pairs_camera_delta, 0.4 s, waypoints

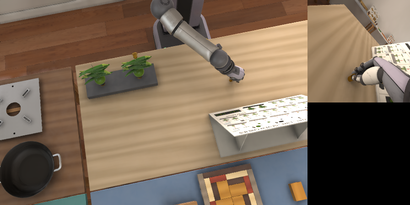R 353 -111 1159, 4 31 95, 99 15 -8, 0, tips 12 35 105, 20 44 106, 5 46 105, -9 34 50. Base. Camera 1109, -3 -31 -95

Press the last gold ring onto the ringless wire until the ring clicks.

position x=-127 y=+10 z=-67 rotation rx=+0.3 ry=+2.9 rz=+6.9 thumb thumb_x=+1 thumb_y=+7 thumb_z=-2 index index_x=-1 index_y=-4 index_z=-2 middle middle_x=+0 middle_y=-3 middle_z=-1 ring ring_x=+0 ring_y=+0 ring_z=+0
